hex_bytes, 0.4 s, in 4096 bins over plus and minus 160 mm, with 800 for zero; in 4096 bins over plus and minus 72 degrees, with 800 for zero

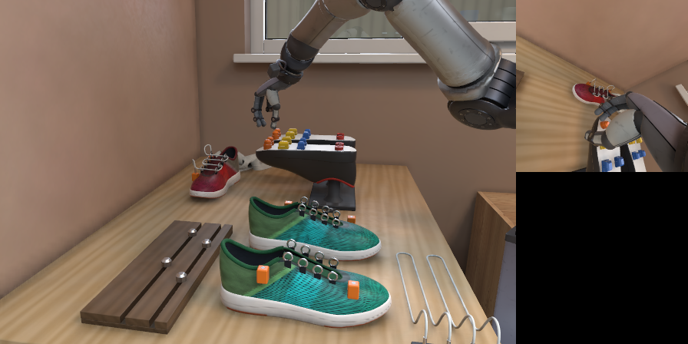R 21 155 983, 0 100 0, -66 0 75, 28, tips 13 19 105, 20 59 105, 5 59 105, -8 34 55. Base. Camera 382, 0 27 96, 100 0 0

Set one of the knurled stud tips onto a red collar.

D237CB9B57FB7F9691A85800800800800800800800800800800800800800800800
